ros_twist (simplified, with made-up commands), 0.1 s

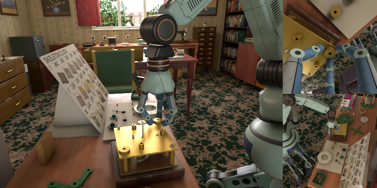R 333 302 94, -1 0 -100, -80 -60 0, 30, tips 0 -23 147, 20 11 147, -20 11 146. Base. Camera 200 816 360, 32 -89 -33, -94 -33 -2

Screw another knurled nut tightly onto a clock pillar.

twist: {linear: {x: 0.000, y: 0.000, z: 0.000}, angular: {x: 0.00, y: 0.00, z: 0.00}}
gripper: {position: 0.030}
thumb: {thumb_x: 0.000, thumb_y: 0.000, thumb_z: 0.000}
index: {index_x: 0.000, index_y: 0.000, index_z: 0.000}
middle: {middle_x: 0.000, middle_y: 0.000, middle_z: 0.000}
cmd_vel: {linear: {x: 0.000, y: 0.000}, angular: {z: 0.00}}
